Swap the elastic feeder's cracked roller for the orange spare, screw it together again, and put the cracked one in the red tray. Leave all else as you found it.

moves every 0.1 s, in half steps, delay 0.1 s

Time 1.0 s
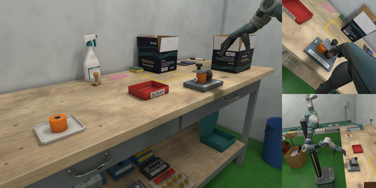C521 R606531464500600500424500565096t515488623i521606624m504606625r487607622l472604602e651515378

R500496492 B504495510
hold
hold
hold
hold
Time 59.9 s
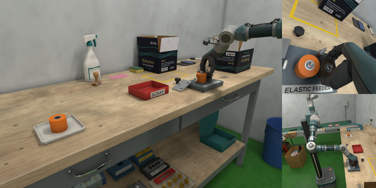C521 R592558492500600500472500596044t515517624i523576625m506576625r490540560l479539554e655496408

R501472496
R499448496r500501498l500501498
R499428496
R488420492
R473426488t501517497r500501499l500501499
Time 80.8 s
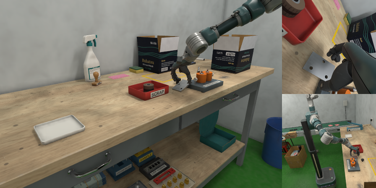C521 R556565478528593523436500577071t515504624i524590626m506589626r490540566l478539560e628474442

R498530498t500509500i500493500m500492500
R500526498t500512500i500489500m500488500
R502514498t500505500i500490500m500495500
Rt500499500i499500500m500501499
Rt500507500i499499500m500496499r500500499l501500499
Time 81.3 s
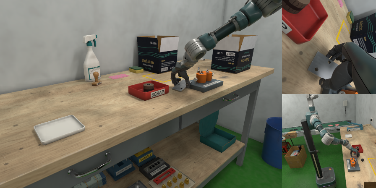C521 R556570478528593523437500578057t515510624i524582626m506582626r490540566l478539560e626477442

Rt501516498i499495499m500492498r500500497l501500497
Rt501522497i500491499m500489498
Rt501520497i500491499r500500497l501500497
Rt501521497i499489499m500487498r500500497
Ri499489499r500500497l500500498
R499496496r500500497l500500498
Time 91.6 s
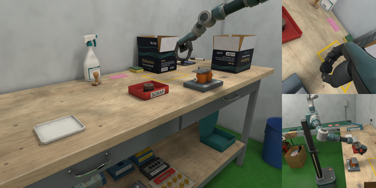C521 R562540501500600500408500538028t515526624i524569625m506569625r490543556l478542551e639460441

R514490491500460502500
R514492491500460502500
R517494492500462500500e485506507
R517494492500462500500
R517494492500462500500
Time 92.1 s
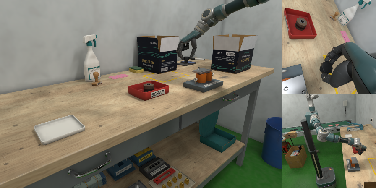C521 R566538500500600500400500504028t515526624i524569625m506569625r489543556l478542551e637461442

R516496490500462500500
R517498492500462500500
R517498492500462500500
R517498492502462500500
R517498492502462500500
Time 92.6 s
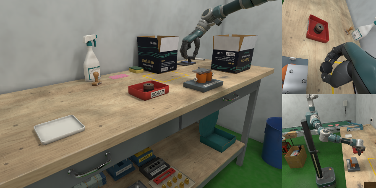C521 R570537499499600500405499469028t515526624i524569625m506569625r489543556l478542551e632465443

R517498492500462500500
R517498492500464498500
R517498492500464498500
R516498490500462500500
R516496490500462500500
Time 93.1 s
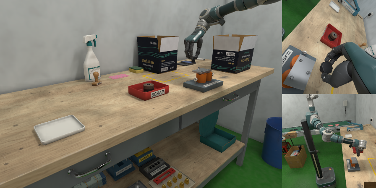C521 R575538497500600500421500438028t515526624i524569625m506569625r489543556l478542551e625468445

R516498490500462500500
R517498492500462500500
R517498492500462500500
R516498490502462500500
R514500491502464500500
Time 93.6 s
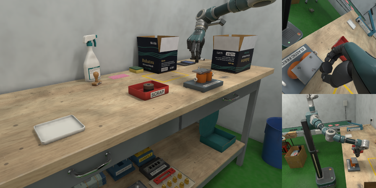C521 R579538496499600500448499415028t515526624i524569625m506569625r489543556l478542551e618469447

R514502491500464498500e464500506
R510506492500462498500e457500510
R507510494500462500500
R505514493500464500500
R503514493502470500500
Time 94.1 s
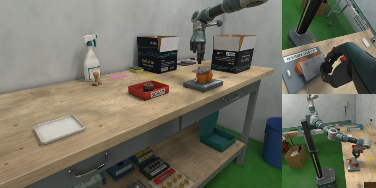C521 R582540495500600499480499402028t515526624i524569625m506569625r489543556l478542551e610470448

R503508493502482500500
hold
hold
hold
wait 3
R501498494
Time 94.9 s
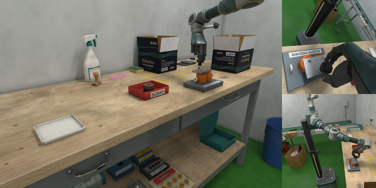C521 R582542495500600500490500400028t515526624i524569625m506569625r489543556l478542551e609470449

hold
R501498494
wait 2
R499498494
R496500493
R494502493
R496504493
R501508494
R503508493
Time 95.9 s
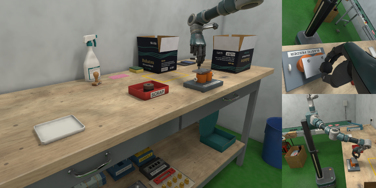C521 R581543495500600500491500400028t515526624i524569625m506569625r489543556l478542551e608471448

R501508494
R501508496
R501506496
hold
hold
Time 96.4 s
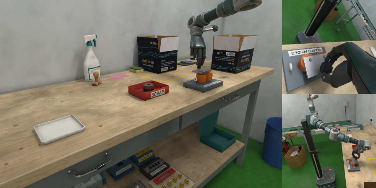C521 R581546495500600500490500400028t515526624i524569625m506569625r489543556l478542551e607473448

hold
R501498494
R501498494500508500500
R501498494500546500500
R501500494500588500500
R503500493500608500500
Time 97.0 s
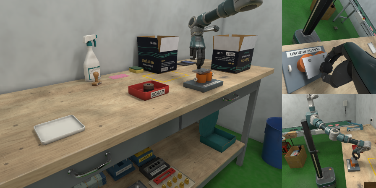C521 R581546495500600500468500405028t515526624i524569625m507568625r489543556l478542551e614473447

R503500493500612500500e609476473
R501500494500614500500
R501500494500614500500
R501500496500614500500
R503502495500608500500
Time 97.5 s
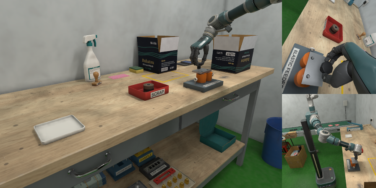C521 R582546495501600500402501478028t514526624i524569625m506569625r489543556l478542551e642460439

R503502493500586500500
R503502493500562500500
R503502495502548500500m499491497
R503502495502544500500
R503502493500544498500
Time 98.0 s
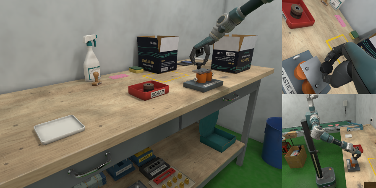C521 R582546495500600500410500543028t514526624i524569625m506569625r489543556l478542551e648451435

R503502493500540498500
R501502494500536500500
R501502494500534500500
R503502493500534498500
R503502493500536498500
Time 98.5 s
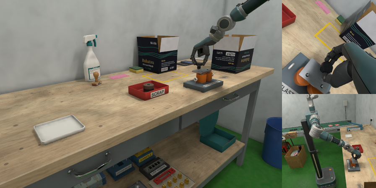C521 R582546495499600500429499571028t514526624i524569625m506569625r489543556l478542551e649449435

R503502493500536498500
R503502493500544498500
R503502493500558498500t503514497i499492498
R503502493500570498500
R503502493500580498500
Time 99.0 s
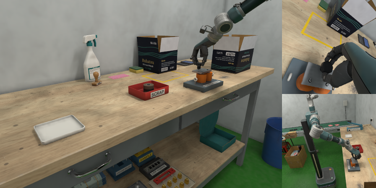C521 R582545495499600500465500594028t515527624i524570625m506569625r489543556l478542551e648451435

R503502495499596496500
R501502496499608496500e452564525
R501502496499614496500
R501502496499614496500
R503502495497614497500
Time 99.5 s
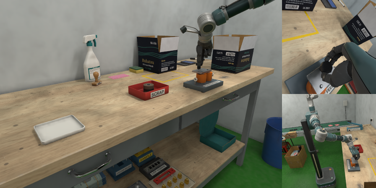C521 R582546495499600501554500584028t516526624i524569625m505568625r489543556l478542551e636466441

R503500495497614497500
R501500496499614496500
R501500494499594496500t500516496m501493498e431538512
R503500493498550498500
R503500493498516498500
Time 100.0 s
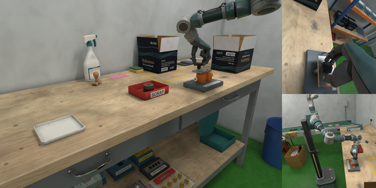C521 R581546495500600501600500508028t515525624i524569625m506568625r489543556l478542551e620477444

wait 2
R501498496500500500500
hold
R501498496
hold
R501498496500500500500
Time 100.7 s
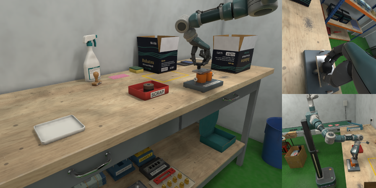C521 R581546495499600501600501505028t515525624i524568625m507568625r489543556l478542551e620477444

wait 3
R501500496500498498500t501512497i499495499m500495498
R503500493500496498500t500504499i500498499m500498499
R503500493498486498500t500499500i500501500m500501500
R503500495498470500500i500501500
R503500495500438500500t499499500i500502500m500502500
